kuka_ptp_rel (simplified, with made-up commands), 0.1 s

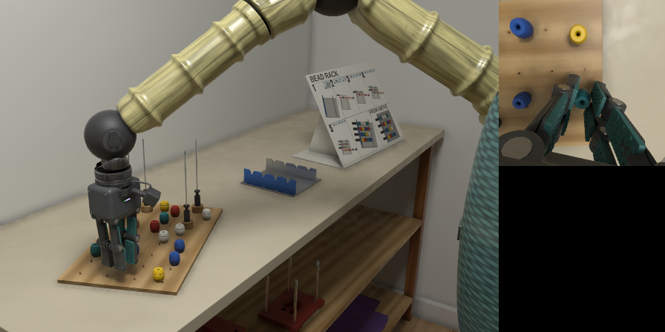R joints 127 -16 38 77 -26 -55 52, 749 257 53, 0 1 -100, 0 100 1, 18. Torso joints 559. Base. Camera 97 914 541, 47 -82 -33, -87 -50 1

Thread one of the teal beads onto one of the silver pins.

PTP_REL {A1 1.27, A2 0.73, A3 1.05, A4 -0.47, A5 0.15, A6 -2.03, A7 -0.16}
GRIP(0.0)
SET_torso({t1 -1.2})
